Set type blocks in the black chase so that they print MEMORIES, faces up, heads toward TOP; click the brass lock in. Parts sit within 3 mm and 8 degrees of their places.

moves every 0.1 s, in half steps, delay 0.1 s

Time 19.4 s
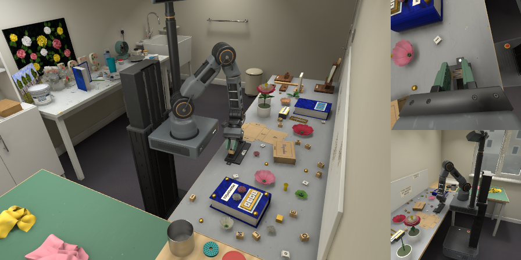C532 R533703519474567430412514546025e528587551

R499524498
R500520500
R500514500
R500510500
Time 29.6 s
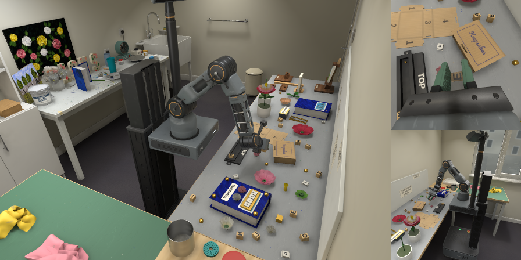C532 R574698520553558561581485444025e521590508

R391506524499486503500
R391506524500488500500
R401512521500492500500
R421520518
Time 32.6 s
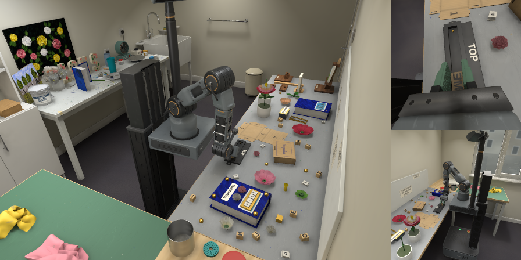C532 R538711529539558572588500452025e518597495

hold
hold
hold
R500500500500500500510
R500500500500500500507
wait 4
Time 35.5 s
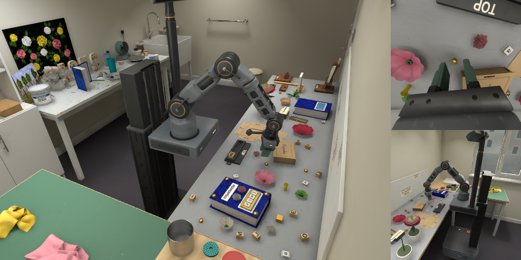C532 R575703508485598509506492599032e529590522

R543500474466430499500
R544498476465430502500
R545498475465428502500
R545498475466430504500
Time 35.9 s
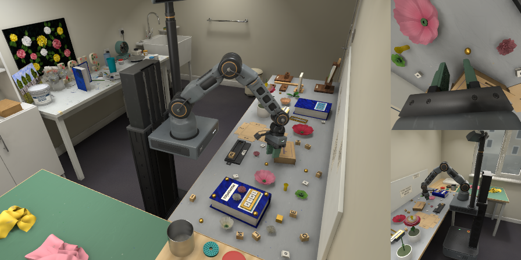C532 R584703502488597477455515588032e533593527

R547496474465430507500
R550496475466430508500
R553496475464430509500
R554496475464430509500
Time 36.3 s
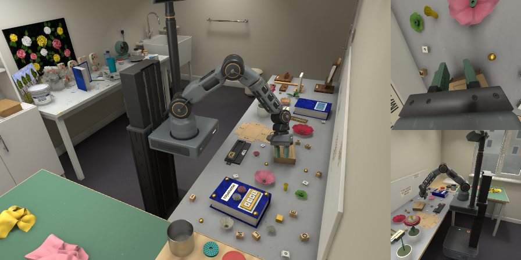C532 R594703497502587451417528548032e536596531

R559496475463430512500
R561496474463432512500
R564496472462432513500
R572496470462434513500
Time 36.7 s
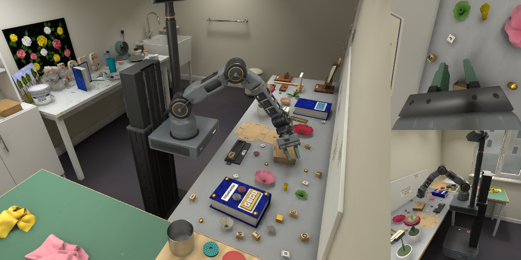C532 R607702491524574437404525493032e539601532

R580496468459434512500
R589500464459440507500
R595508461460448505500
R581522465470462502500
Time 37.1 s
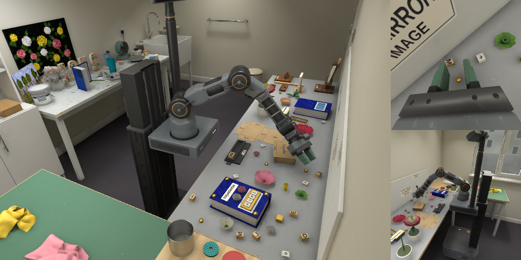C532 R625702484549558435417507445032e544609529

R559534475483478497500
R534530483492492497500
R517522489496498497500
R506510495
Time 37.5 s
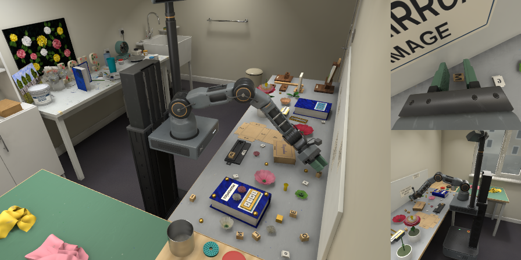C532 R637708479558550436426499433032e548622525

hold
hold
hold
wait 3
R499510498500502500500
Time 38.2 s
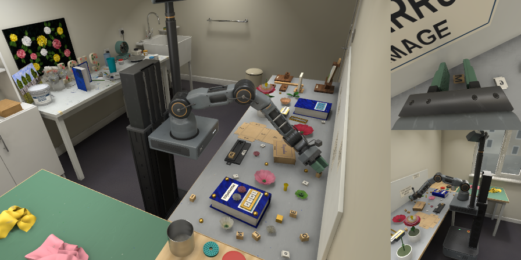C532 R637709479559550436426500433032e549624525

R499518498500504500500
R500524500
R500522500
R500518500
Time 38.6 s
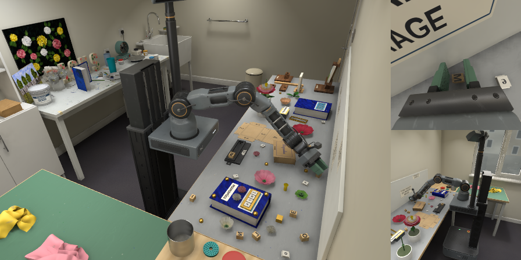C532 R637712478557550435425500434032e550627525

R500512500
hold
hold
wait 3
R500500500503500501488
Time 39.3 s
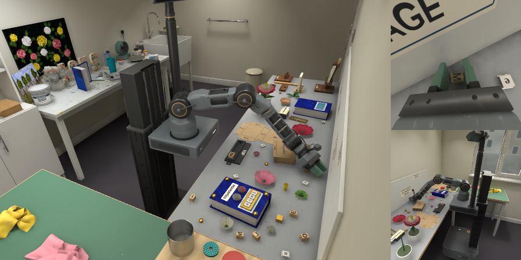C532 R637715478557550435425500434032e550629525

hold
R501500497500502500500
hold
R500500500
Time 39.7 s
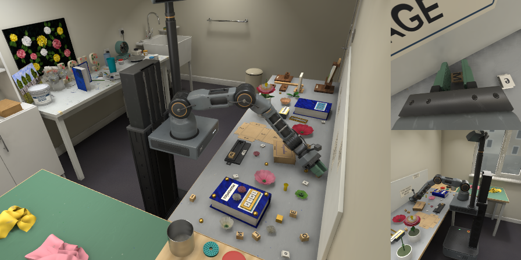C532 R637715478557550435424500434025e550629525

hold
R500494500500500500495
R500484500
R496464502
R492442502504502498500
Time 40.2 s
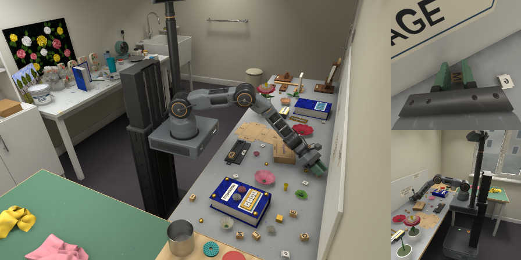C532 R637713478557550435424500435025e550628525

R471438513510512497500
R437450526521528498500
R414474537532542497500
R408492540540556495500
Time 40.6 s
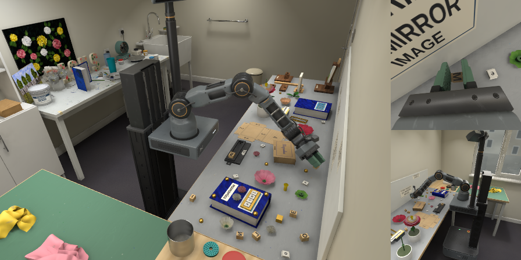C532 R630702481551554434418507442025e546614527

R412504538543564492500
R420508536542568490500
R426508531540568491500
R433508532540570491500
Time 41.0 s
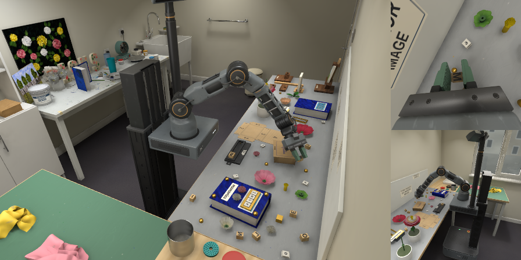C532 R612701490527571435404524487025e541603532

R439506529540570491500
R443506529540570491500
R445506528539570493500
R447504529538570496500
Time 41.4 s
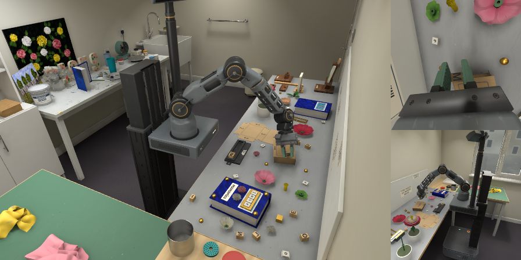C532 R599702497503587450414528543025e538598531

R450504530539572498500
R452504529539572498500
R454504528540570500500
R455502530541570501500
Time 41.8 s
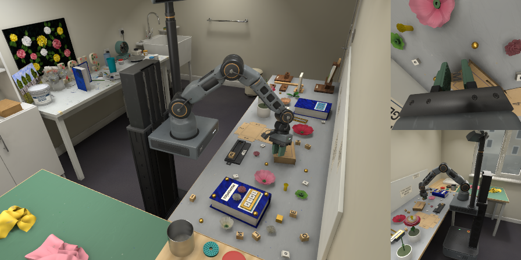C532 R588702503487597478449512585025e535595528

R456500529540570504500
R456500529539572507500
R460500527539570507500
R461500529540568509500
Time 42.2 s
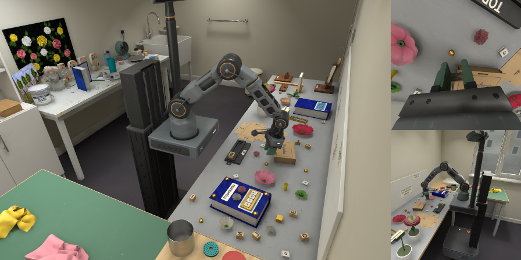C532 R579702510484598515499485599025e531593522

R460498527539568511500
R462496526540568513500
R462496526540568513500
R462496526539568516500
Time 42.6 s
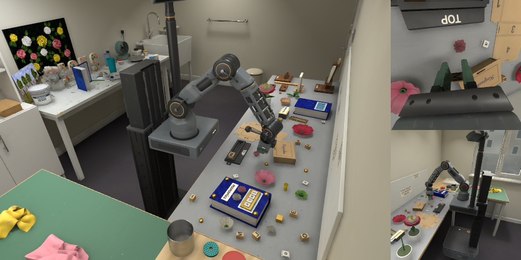C532 R570702516493587548547460579025e527591516

R459494525539566518500
R459496525540566520500
R457496526540566520500
R455496525539564523500
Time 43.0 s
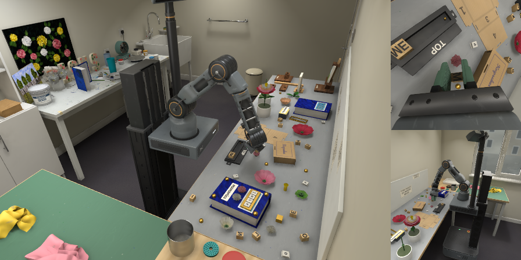C532 R562701522514570570582452532025e523590510

R447496527538564526500
R439498529537562528500
R435500531532554528500
R439504529527540527500
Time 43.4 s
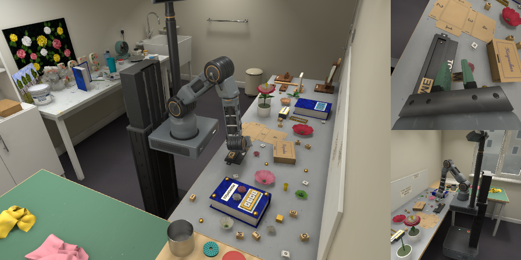C532 R551700529538554575592467477025e518590504

R452508525519524520500
R471510515512512510500
R488508506505504504500
R495504503
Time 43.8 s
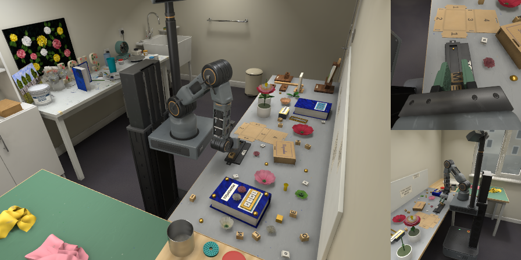C532 R541701534547549573587485454025e516592499

R498502501
hold
hold
hold
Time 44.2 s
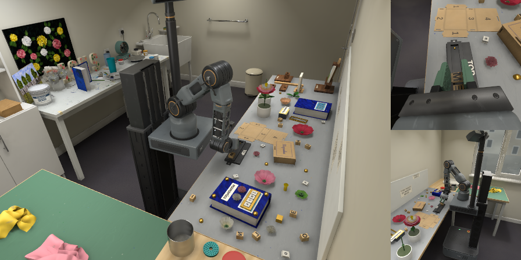C532 R540702534547549574587486453025e516592499

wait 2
R500514500501500502500
R498526501501502502500
R498528501
R499522498
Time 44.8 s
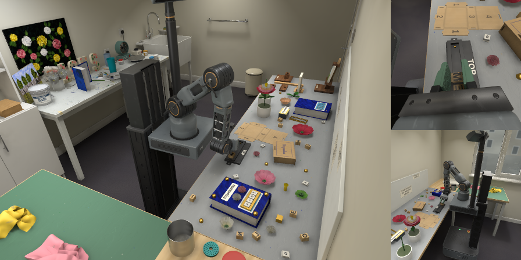C532 R540704534547549574587487453025e518595497

R499514498
R500510500
R498506501
R496504502501500502500
